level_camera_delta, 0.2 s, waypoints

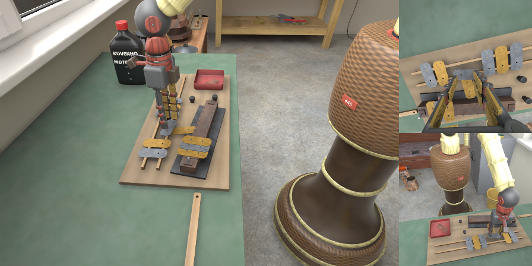R -106 436 586, 1 100 0, 27 0 96, 42. Camera 504, -1 65 76, 100 2 0

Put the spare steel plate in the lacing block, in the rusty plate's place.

R499505501500500500500
